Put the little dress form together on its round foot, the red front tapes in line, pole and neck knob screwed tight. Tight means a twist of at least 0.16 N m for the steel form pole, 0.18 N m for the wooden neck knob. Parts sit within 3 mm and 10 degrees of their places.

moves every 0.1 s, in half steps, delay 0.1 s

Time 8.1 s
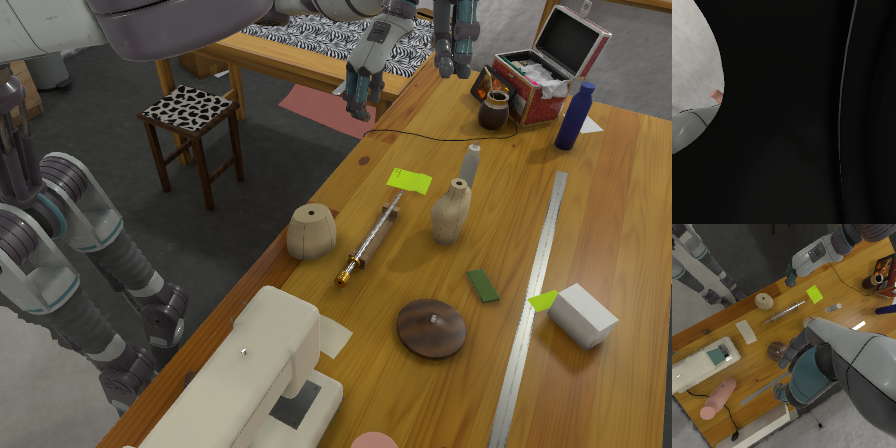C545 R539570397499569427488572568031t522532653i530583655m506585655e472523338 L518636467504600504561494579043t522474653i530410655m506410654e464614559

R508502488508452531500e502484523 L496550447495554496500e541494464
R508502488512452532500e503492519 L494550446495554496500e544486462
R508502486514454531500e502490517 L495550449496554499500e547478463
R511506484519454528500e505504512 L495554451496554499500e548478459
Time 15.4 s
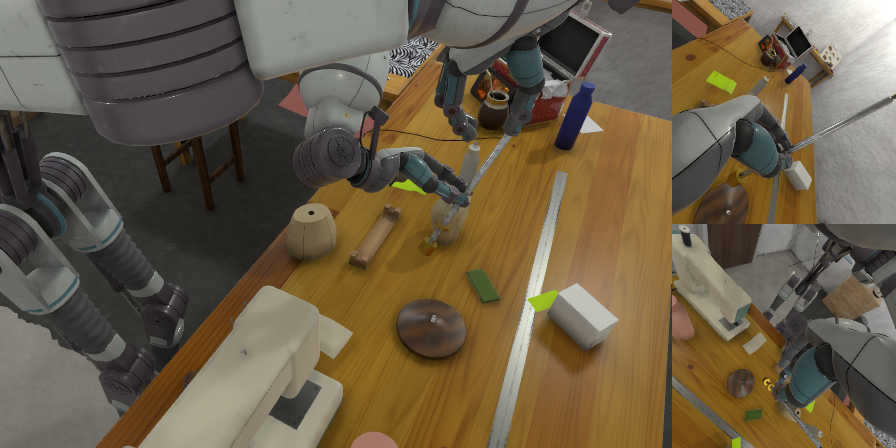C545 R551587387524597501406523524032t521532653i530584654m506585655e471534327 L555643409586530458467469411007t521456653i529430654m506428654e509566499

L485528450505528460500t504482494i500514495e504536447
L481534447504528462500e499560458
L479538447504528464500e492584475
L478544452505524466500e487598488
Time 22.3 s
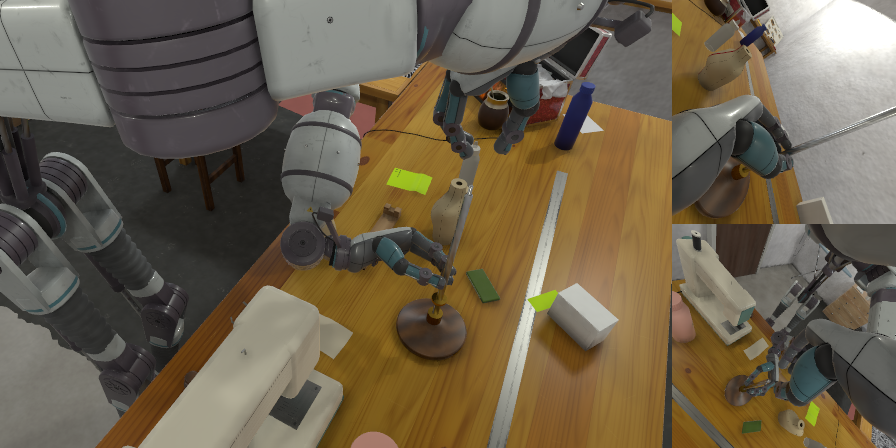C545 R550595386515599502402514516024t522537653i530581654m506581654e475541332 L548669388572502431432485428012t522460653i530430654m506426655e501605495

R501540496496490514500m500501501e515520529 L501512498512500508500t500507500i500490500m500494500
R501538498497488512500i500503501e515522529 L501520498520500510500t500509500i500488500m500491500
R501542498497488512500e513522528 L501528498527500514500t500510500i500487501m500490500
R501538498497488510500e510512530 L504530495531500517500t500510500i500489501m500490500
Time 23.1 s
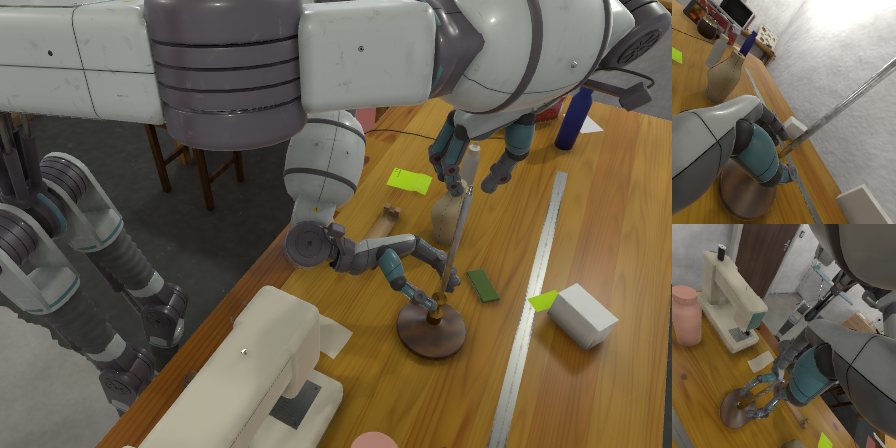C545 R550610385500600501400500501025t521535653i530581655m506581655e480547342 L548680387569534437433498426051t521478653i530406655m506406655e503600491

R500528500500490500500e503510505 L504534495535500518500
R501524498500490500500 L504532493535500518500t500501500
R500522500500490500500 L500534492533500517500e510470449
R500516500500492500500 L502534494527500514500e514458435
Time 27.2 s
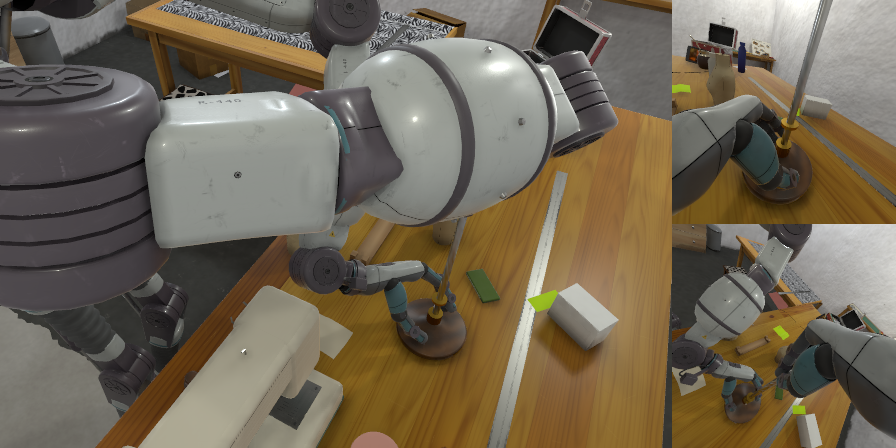C545 R550619386499600498508502600000t521550652i530562654m506570655e461547306 L549698386559569458432514428064t522484653i530400655m505399655e506592472

R507498504505580495500e459414476 L499520502
R507496504503574497500
R507498504501564498500
R507498504501556498500e492382554 Lm500502500
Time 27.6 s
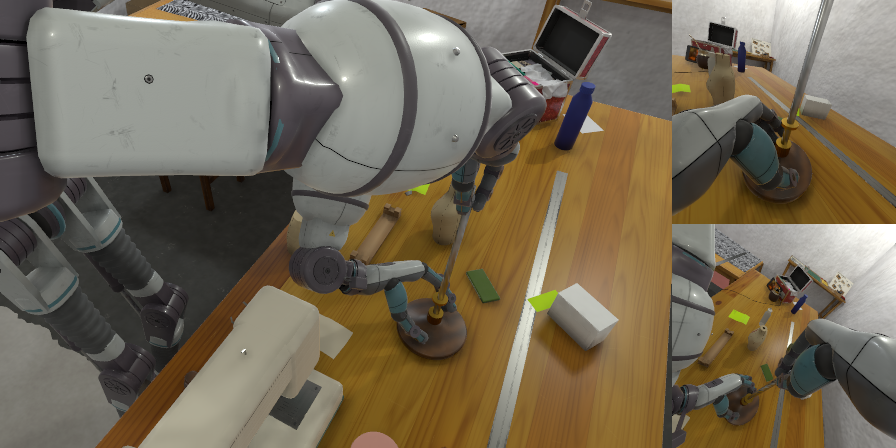C545 R550619387499600500565501576000t521550653i530562654m506569655e452524303 L549698386559569458432514428064t522483653i530400655m505399655e506592472

R507498504501552498500e500370585 Lt488504499
R507498504501550498500e503358619 Lm500503500
R508496502499544498500e503390609
R508496500498536499500e500440566
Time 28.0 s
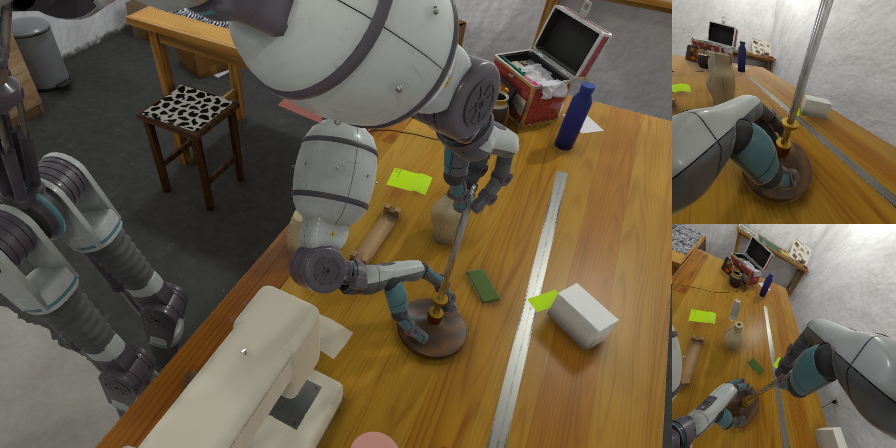C545 R550620387500600501588500548000t521549653i530562654m506569655e452499322 L549698386558569458432514428064t522483653i530400655m506399655e507592473

R509496498498532499500e501472535 Lm499503499
R509496496498532499500e501482525 Lt488504498
R508498500498532499500e502490515
R508498500498532499500e502502501
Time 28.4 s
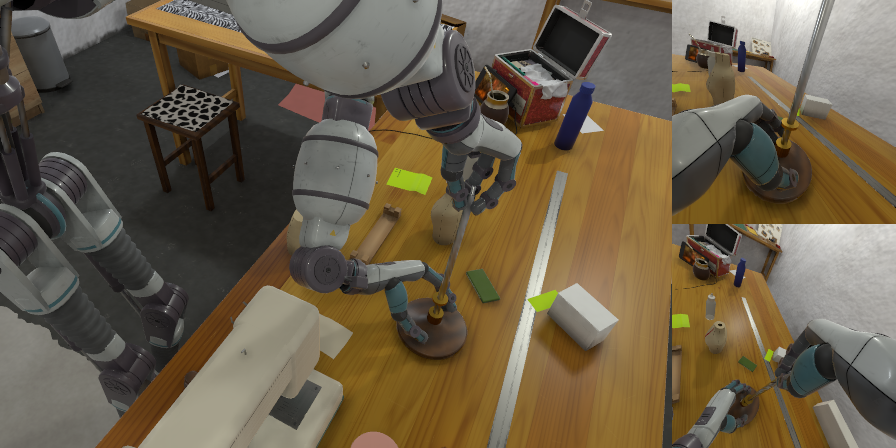C545 R550619387499600501596500529000t521549653i530561654m506569655e453496326 L549698386558569458432514428064t521484653i530400655m506399654e506592473

R510498501498532499500e505516489 Lt488505499m499504500
R511496497498550499500e508518492
R511500499498574499500e524512527
R511498499498592499500e530494564 Lt489504500
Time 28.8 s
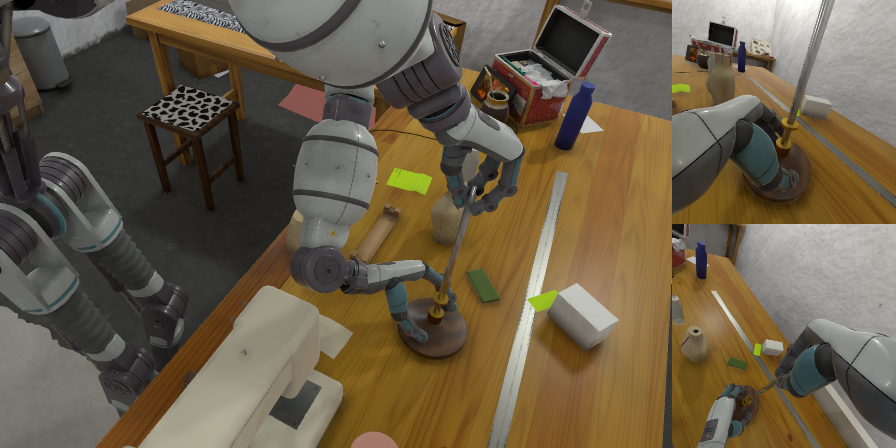C545 R551619387499600501599501490000t521549653i530561654m506569655e455499327 L549698386559569458432514428064t521484652i530400655m506399654e506592472

R512498501496598499500e541514563
R512500501496602499500e550558528 Lt489505500
R512500495496606499500e561600506
R511500491498610501500e564626501
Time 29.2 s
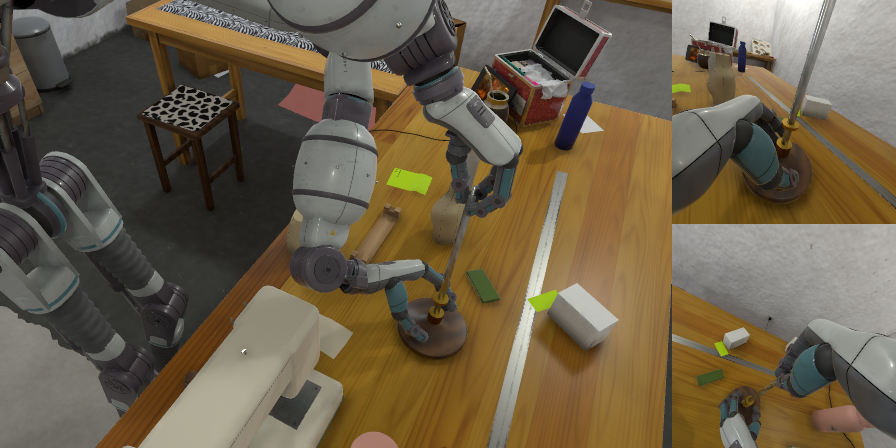C545 R552619388501600501574501433000t521549653i530561653m506569655e461503334 L549698386559569458432514428064t521484653i530400655m506400655e506592472

R509500490497612503500e561624519
R506502493497612503500
R504502495497614503500e545558570
R504502495497610503500e536540574 Lt488505499
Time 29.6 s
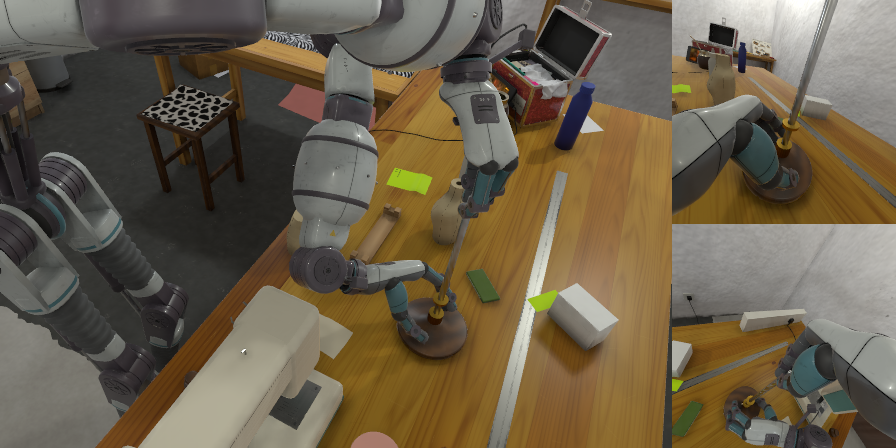C545 R552619387502600501492501400000t521549653i530561653m506569655e475528341 L549698386559569458432514428064t521484654i530400655m506400654e506592472

R502502494499590504500 Lm499502500
R502500492499566504500
R500500492499538504500
R502500494 Lm499501500
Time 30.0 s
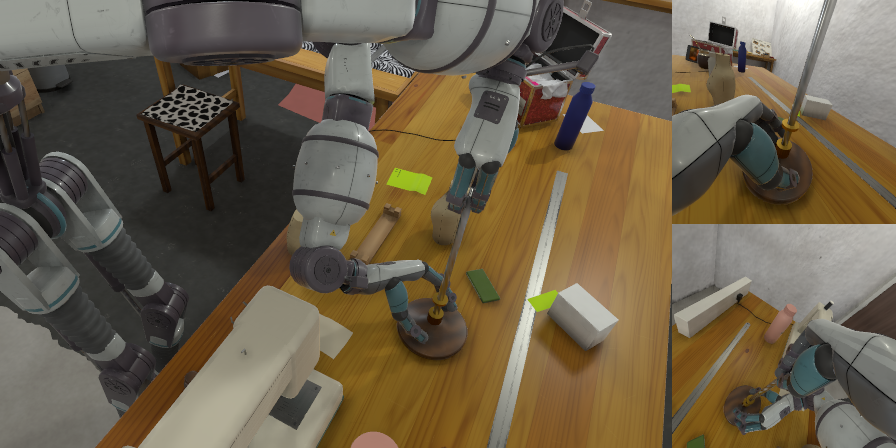C545 R553619386502600500447501415000t521549653i530561653m506569655e479534347 L549698386559569458432514428064t521485654i530400655m506401654e506592472

Lt488505498
hold
Rt502515495i499492497m500493497
Rt501505498i500497499m500498499e499494504 L498518499m499501501
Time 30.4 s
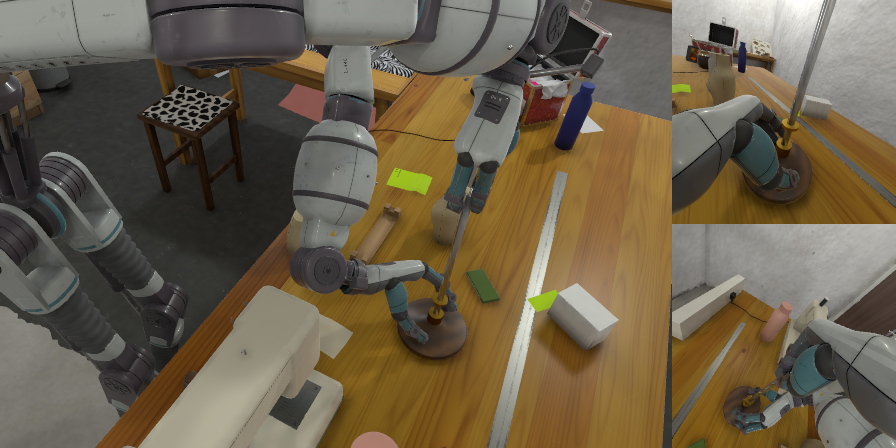C545 R552619386501600500445501417000t521549653i530561654m506569655e479535348 L549698386559569458432514428064t521485653i530400655m506400654e506592472

R502500494499498502500t500499500i500501500m500501500 L498516499
R501500496499496502500 Lt489504499m499500501
R501502496501492502500i500502500m501501500 L498514499t489504499
R501502496501474502500t501501499m500501500 Lm499500500
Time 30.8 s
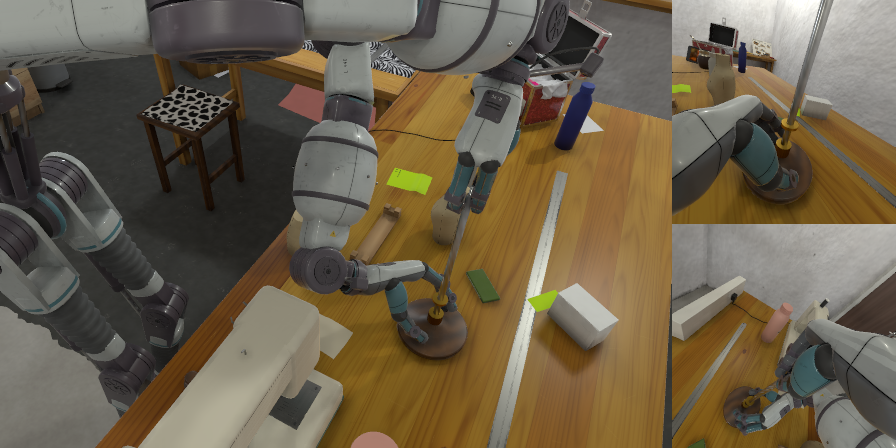C545 R553619386501600500447500415001t520545653i530563654m506571656e479534349 L549698386559569458432514428064t521485653i530400655m506400655e506592472

R502502499499452502500t501499499i500503500m500503499
R501502502499424502500t501495499i500509500m500506499e481462470
R501500504500404500500t501491500i500514501m500508500 L498514501t490504499
R497500503500392500500t500491500i500512501m500506500
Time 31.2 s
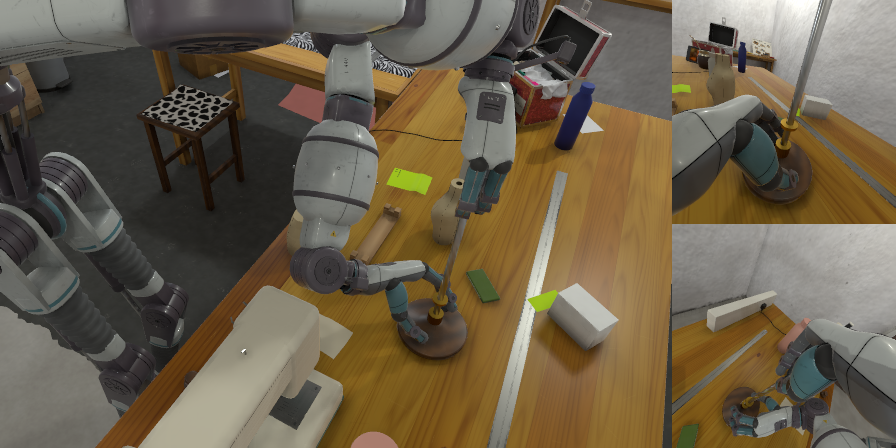C545 R553619386500600500494500400013t521540653i530571654m506577655e475527342 L549698386559569458432514428064t521485653i530400655m505400655e506592472

R497500503500390500500t500496501m500502500e461488406
R498502501502390501500i499503500
R498504501502390501500t500501500e449498397 Lt491504500
R498500501502390499500 Lm500499500
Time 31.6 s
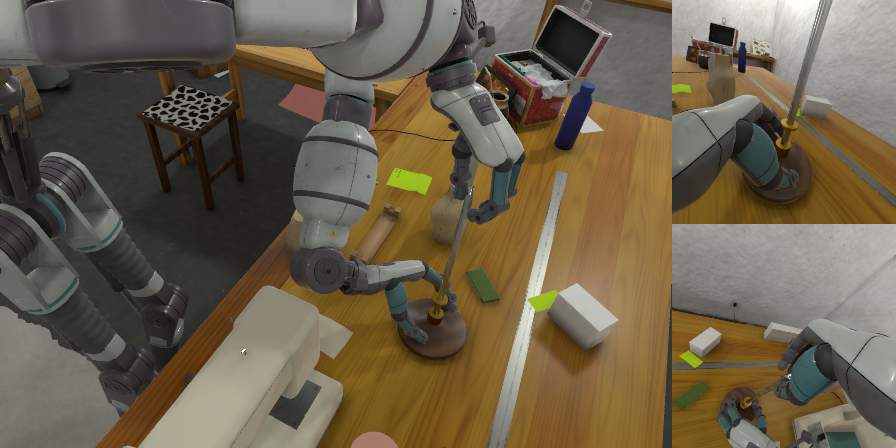C545 R552619387499600499559500420022t521536654i530578654m506579655e469525328 L549698386559569458432514428064t521484653i530400655m505400655e506592472

R496500501502392499500e440504401
R496504499502396501500 Lm501500500
R497502497502400501500e447518421 Lt491505499
R499504496504412499500
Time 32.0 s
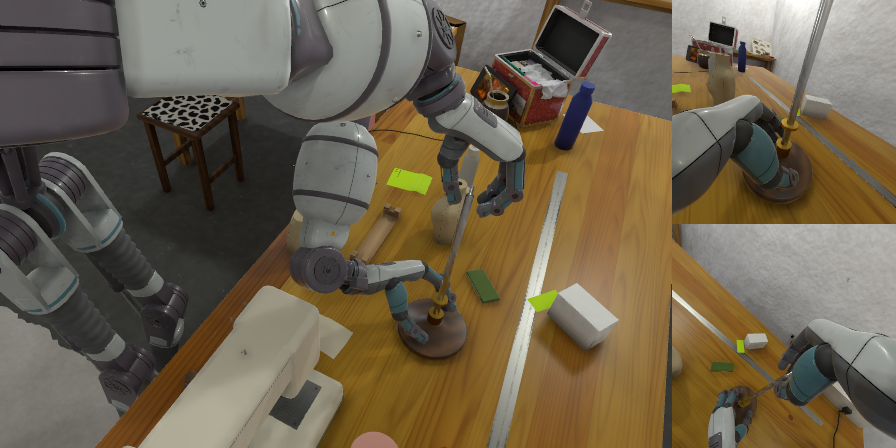C545 R551619387499600498600501492022t521537653i529579654m506579655e456526306 L549698386558569458432514428064t521484653i530400655m506399655e506592472

R501500498504426499500 Lt491506499
R499506498504436501500e480520468
R501504498502440501500
R503502497502442501500 Lt492506500
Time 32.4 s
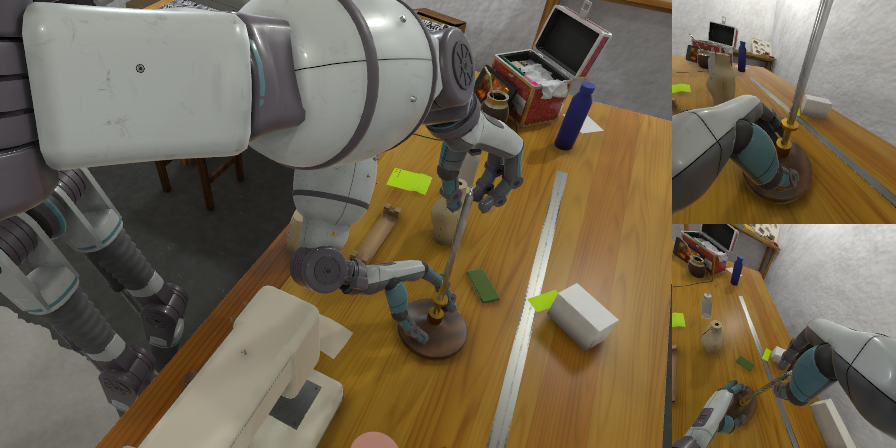C545 R551619387500600499591500540022t521537653i529579654m506579655e451529299 L549698386558569458432514428064t521484653i530400655m506400655e506592472

R501502496502442501500 Lm499500500
R501502496502444501500e499588473
R502506494501442502500e504610476 Lt492506499
R502508494501438502500
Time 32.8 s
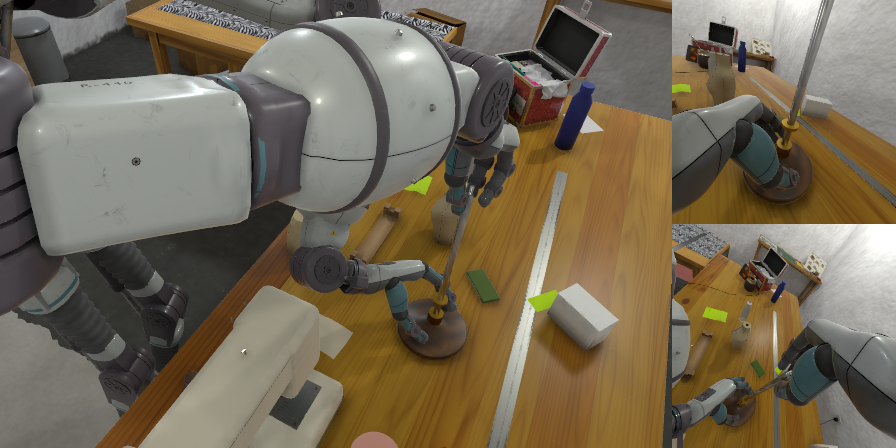C545 R550618387501600499571500570022t521537653i529579654m506579655e450539295 L549698386558569458432514428064t522484654i530400655m506400655e506591472

R504506495501436502500
R503502497501432502500
R501504498501424504500e539552540
R501506498501414504500
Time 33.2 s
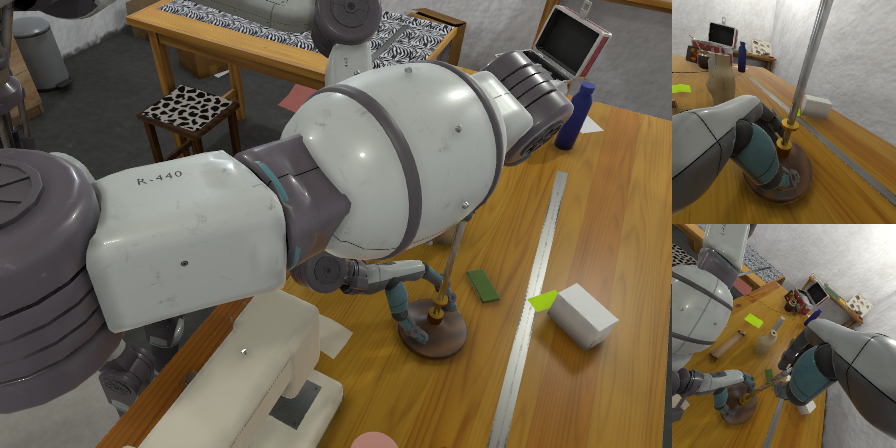C545 R550619386501600500524500597022t521537653i529579654m506579655e455558297 L549698386558569458432514428064t522485653i530400655m506400655e506592472

R502504499499404504500e562532577
R502506499499396504500 Lt493506499
R504502499499392504500e573506611
R504504499499390504500
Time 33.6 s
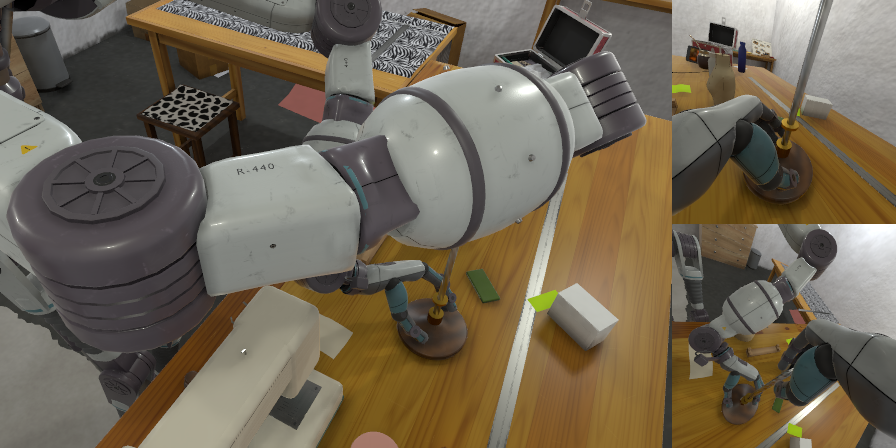C545 R551619385501600501453500588022t521537653i529579654m506579655e468564315 L549698386559569458432514428064t522485653i530400655m506400654e506592472

R504500501497390503500e564488623
R503504503497390503500
R504500501496394501500e540474602
R503500503496402501500e528444587 Lt493505500
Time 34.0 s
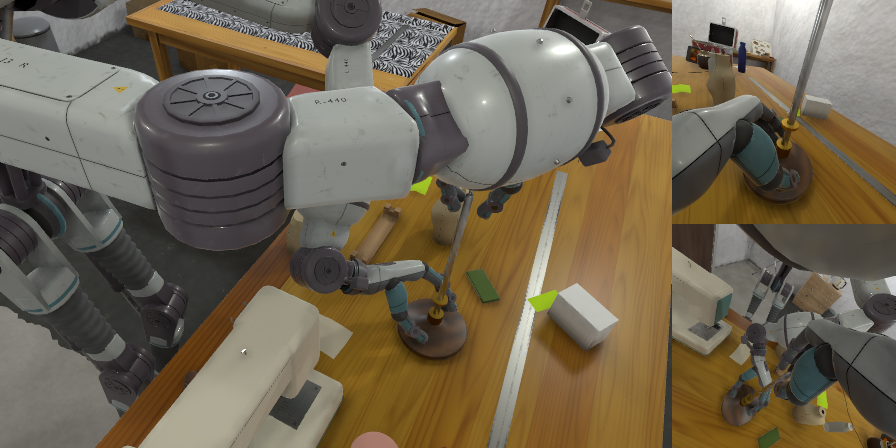C545 R551619385501600502405500530022t521537653i529579654m506579655e479561336 L549698386559569458432514428065t522485653i530400655m506400654e506592472

R504498501496412501500e520420572
R504500501496426501500e512432555
R502502501497442503500
R502500499498468501500e503480518
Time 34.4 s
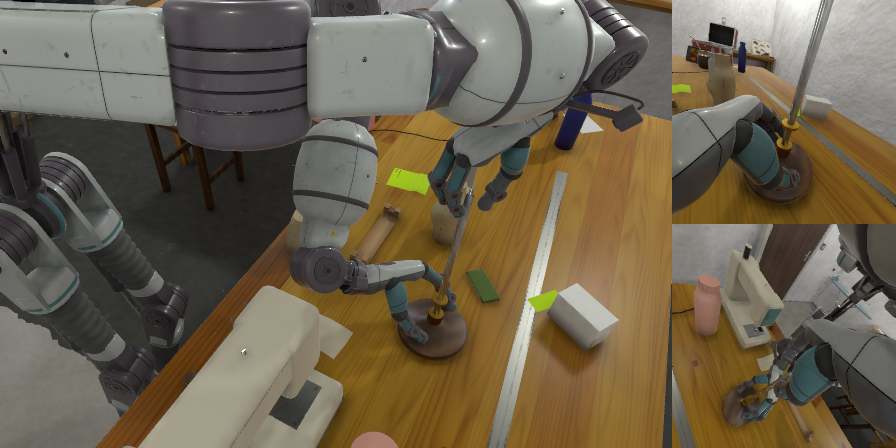C545 R552619385500600501403500476022t521537653i529579654m506579655e481549347 L549698386559569458432514428064t522485653i530400655m506400654e506592472

hold
hold
hold
hold
hold
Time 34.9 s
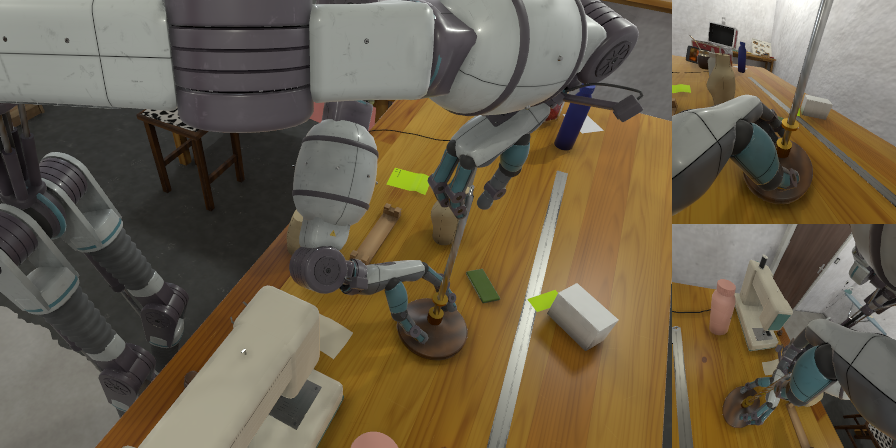C545 R552619385500600500404500472022t521537653i529579654m506579655e481548348 L549698386558569458432514428064t522485653i530400655m506400654e506592472

R500504500
Lt492505500
hold
Lt492505499
hold
Ri500501500m500499500
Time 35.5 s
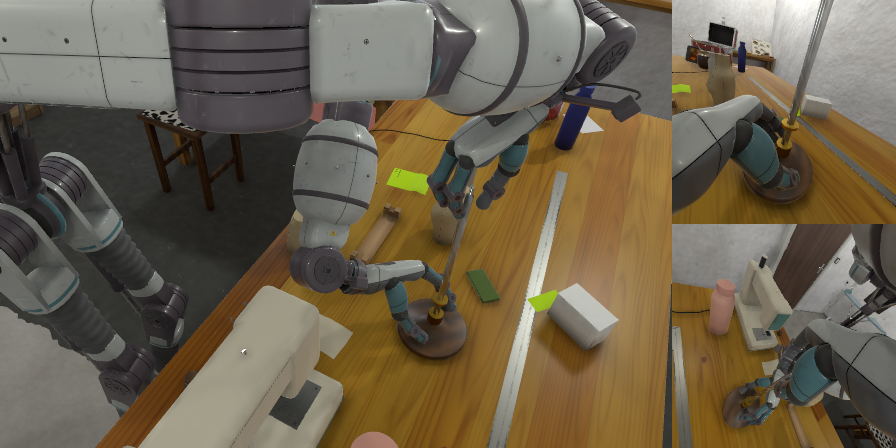C545 R552619385500600500404500472022t521537653i529579654m506579655e481548348 L549698386559569458432514428064t522485653i530400655m506400654e506592472

Rt500503500i500497500m500496500
Rt500504500i500496500m500494500
R504502501500502500500t500504500m500494499
R504502501500504500500t500504500i500496500m500494499
R504504501500506500500t500504500i500496500m500495500
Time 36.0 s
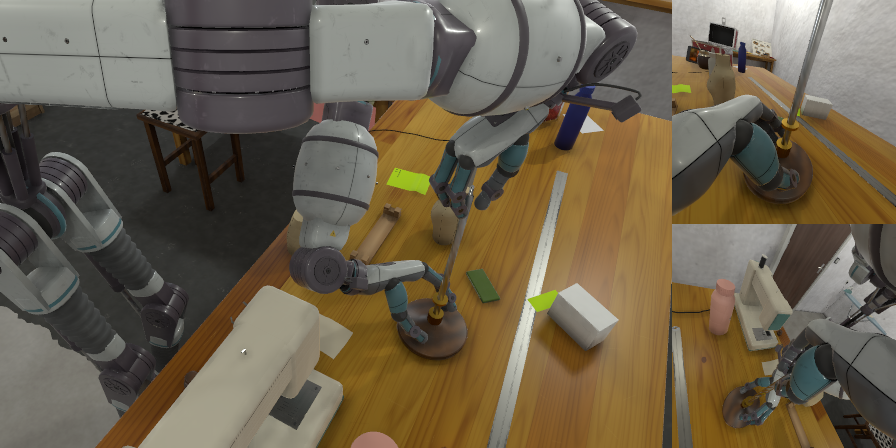C545 R552619385500600500404500473013t521540653i529575654m506573654e481548348 L549698386559569458432514428064t522485653i530400655m506399654e506592472

R502504499500508500500t500504500i500496500m500496500 Lt492504500
R502502499500520500500t500504500i500496500m500501500
R501502498500538500500t500504500i500496500
R501502498500564500500t500504500i500495500e495512474
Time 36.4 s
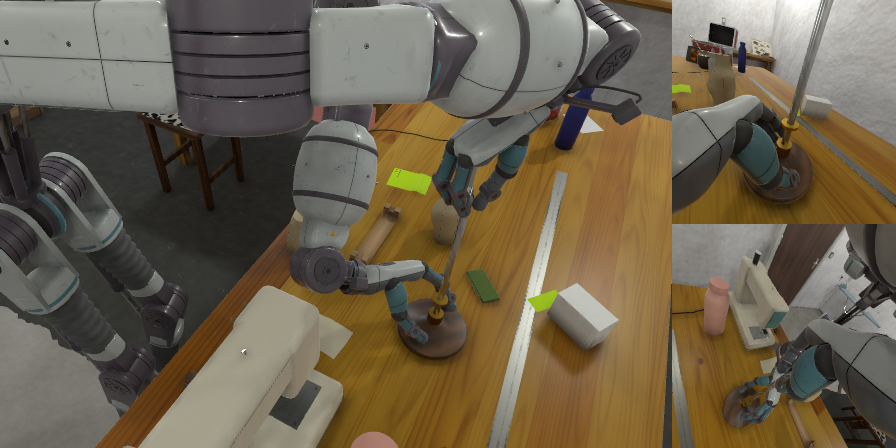C545 R552619386501600500402501480006t521545653i529571654m506570655e481549348 L549698386559569458432514428064t522484653i530400655m506399655e506592472

R501502496502588501500t500499500i500495500 Lm500500499
R499502496502602501500t500504499i500498499m500498500e477508425
R497504497502608501500t501511496i500494497m500496498e466500406
R498502499502608499500t502519493i500490495m501493497
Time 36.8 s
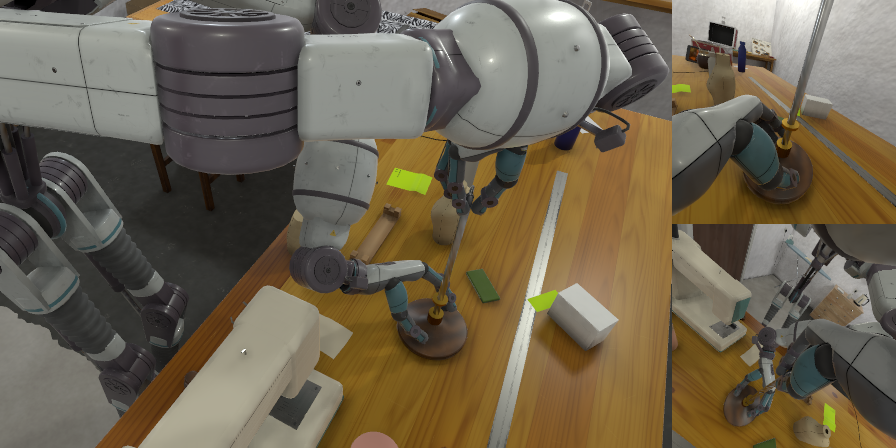C545 R551620385500600498411501546001t521547653i530566654m506571655e477551333 L549698386558570458432514428064t522484653i530400655m506399654e506592473

R500500500504608499500t502519493i500490496m501493497e442488385 Lm500501501
R499500502505608497500m501493497 Lt492505499m500500501
R499498504505608497500i499495498m500492496e430466392
R501498504505606497500t502516494i499495498m500493497
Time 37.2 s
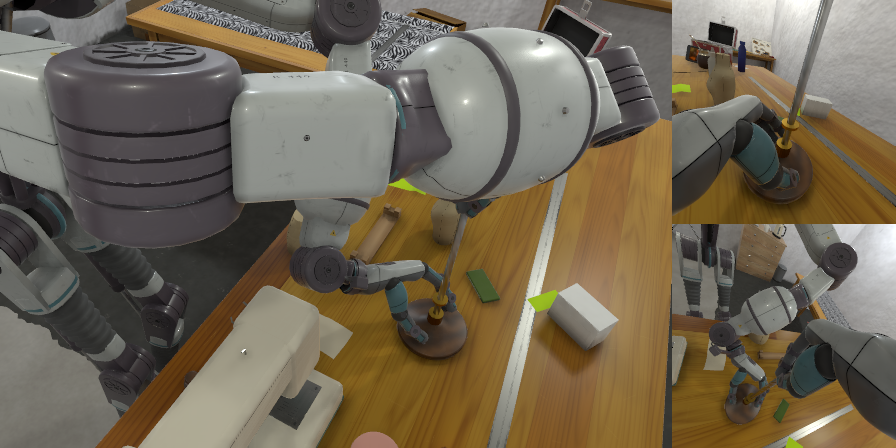C545 R551620386500600498469502595000t522551652i530560652m506571654e465546311 L549698386558570458432514428064t522484653i530400655m506399654e506592472

R503496505505602497500e436438431 Lm500501500
R504496507505594497500
R504496507503584497500e459402485
R504498507503578497500
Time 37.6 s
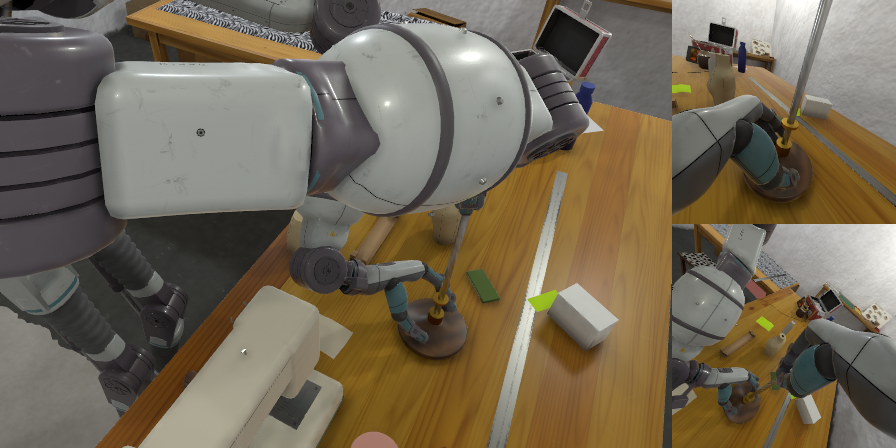C545 R550620387499600499540502592000t522552652i530560652m505571654e454530303 L549698386559569458432514428063t522483653i530400655m506400654e506592472

R505498505501570496500t502516494i500495498m501492497
R505498505501560498500e492382566
R505498504501542498500t503517494e497416557 Lt492506499
Rt503518493 Lm499500500
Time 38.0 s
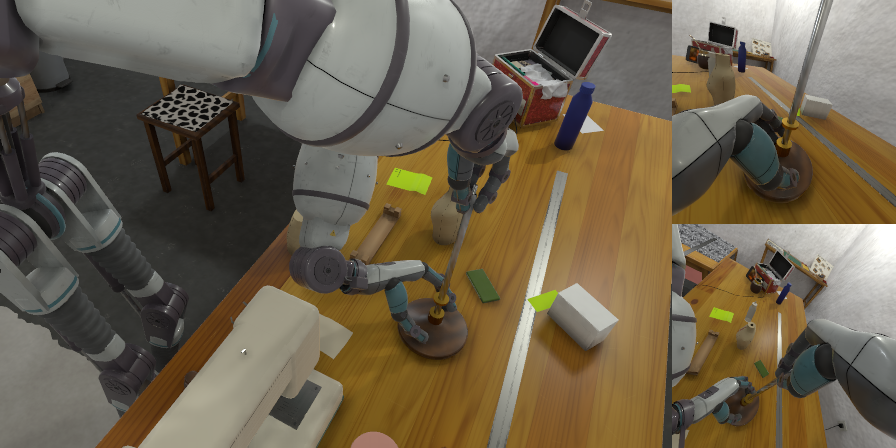C545 R550620387499600500578501563000t521551652i530560652m506571655e452509313 L549698386558569458432514428063t522484653i530400655m506400654e506592473

Ri499494497
R505498497 Lt492506500
Rt503517494i499495498
R506498502t501508497i500498499m500496498
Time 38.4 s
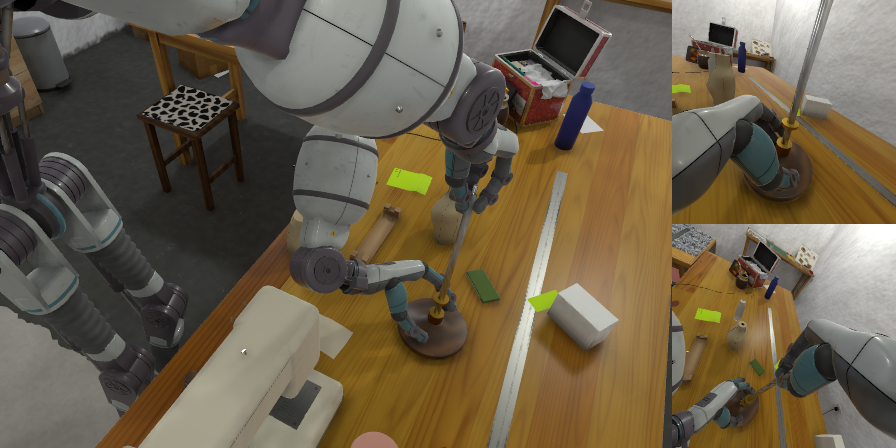C545 R550620387500600500580500559000t521551652i530559651m506571655e452507314 L549698386559569458432514428064t522484653i530400655m506400654e506592472

Rt499500500i500501500m500499500e500508494
R506498502500498500500t500499500m500501500
R507498498500496500500i500502501e500526479
R504502499500482500500t500501499i501503501m500502500
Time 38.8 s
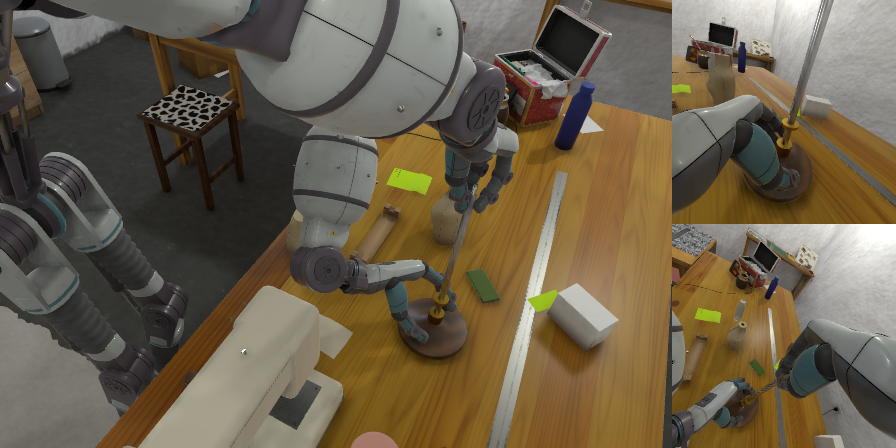C545 R550619387500600500580500560000t520547653i529559651m505572655e452510312 L549698386559569458432514428064t522484653i530400655m506400654e506592472

R505504497498462499500t500501499i501504501m500502500
R506504493498446501500t500498499i501509501m500505500
R505504489499434502500t500493499i500517502m500507499e511628453
R505504491501428502500t500491499i500520502e518614478 Lt492506500
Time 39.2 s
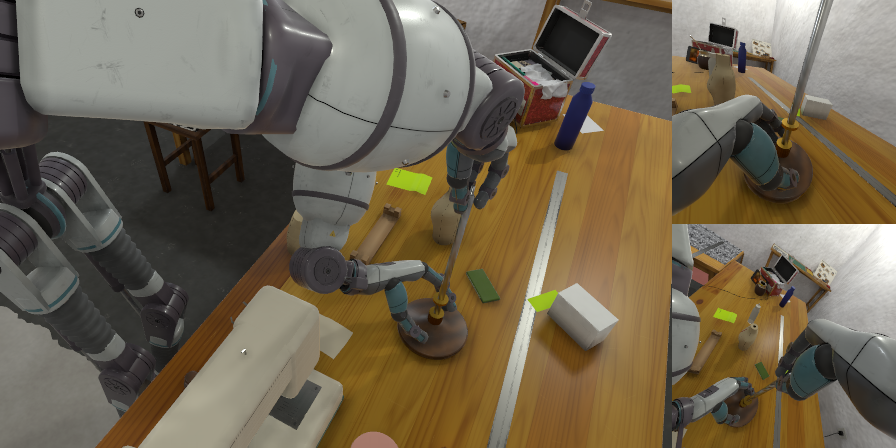C545 R550619387500600499559501580007t521544653i531566652m505576655e453532300 L549698386559569458432514428064t522484653i530400655m506399654e506592472

R504504495501418502500t500493500i499517502m500503500e531600507 Lm500500501
R503504497499408502500t500497501i499505501
R501506496499400502500i500497500e558566561
R501506496501394504500i500495500
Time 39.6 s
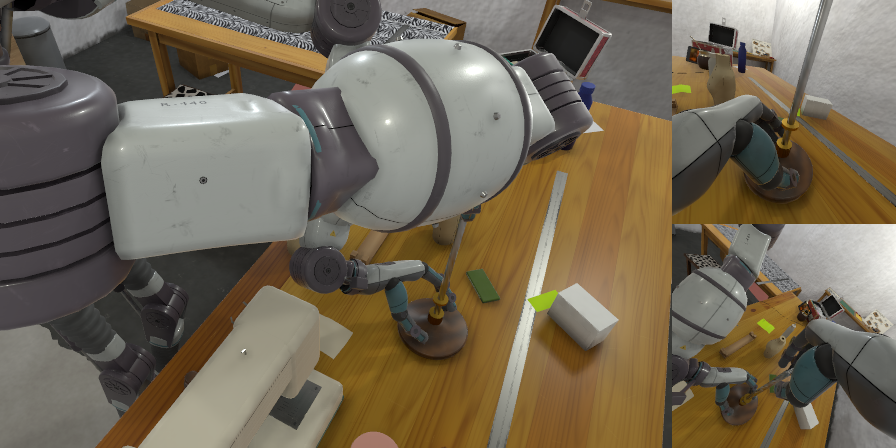C545 R551619386501600500503500600025t521536653i530583654m505580655e461549305 L549698386559569458432514428064t522484653i530400655m506400655e506592472

R505502497499390504500e572532607
R504506499499390504500
R504502501497390503500e564502623 Lm499500500
R502504499497388503500e555488623
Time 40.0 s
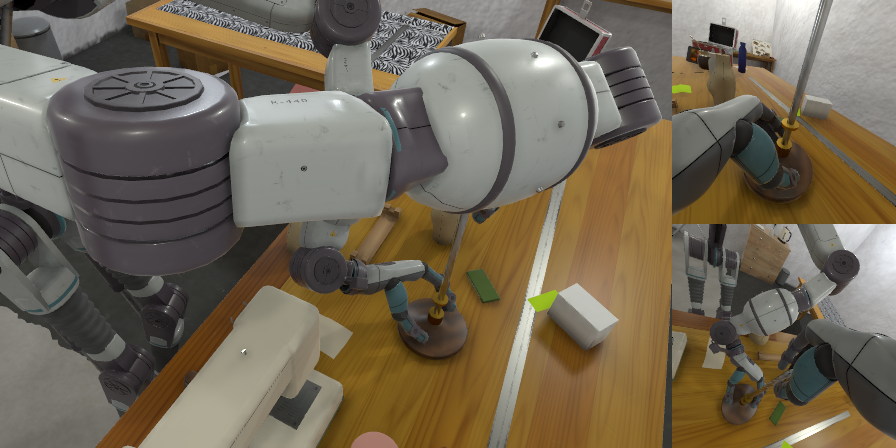C545 R551619386502600501440500580023t521536653i530579654m505580655e471554321 L549698386559570458432514428064t522484654i530400655m506399655e506592472

R504500499495388503500 Lt492507499
R504500501495390503500e532488596
R504500501495400503500 Lm499500500
R504498499497420503500e512472549
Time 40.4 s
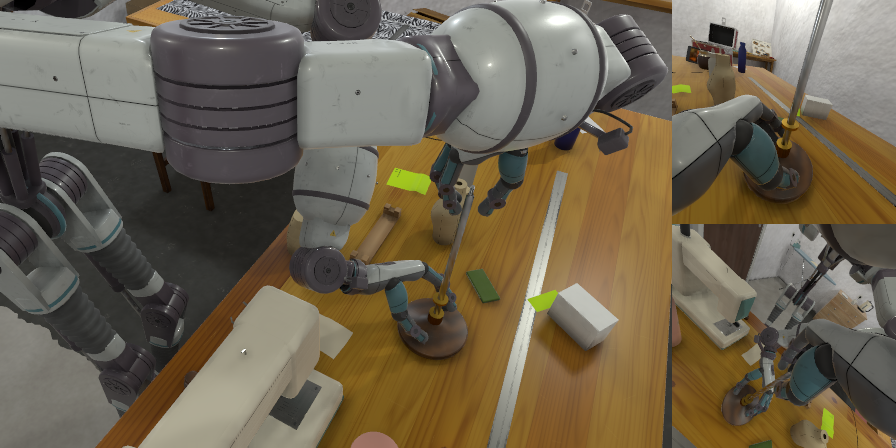C545 R552620385501600501401501513023t521536653i530579654m505580655e480552342 L549698386559569458432514428064t522484653i530400655m506400655e506592472

R502502501497446503500
R502500499498474501500 Lm500500499
hold
hold
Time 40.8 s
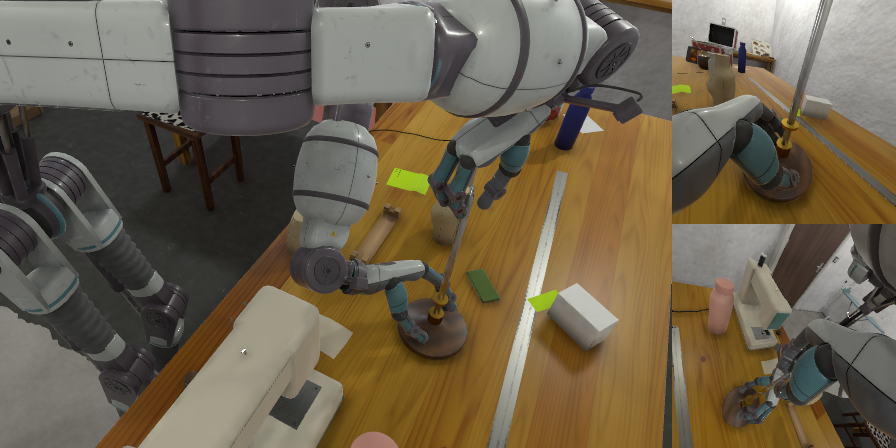C545 R552619386500600500404500472023t521536653i530579654m505580655e482548348 L549698386559569458432514428064t522484653i530400655m506400654e506592472

hold
R500502500t500503500i500497500m500496500
Rt500505500i500496500m500494500 L499514498m500500501
R501502498500502500500i500495500m500494500 L499516498
R502502499500506500500t500505500i500495500m500494500
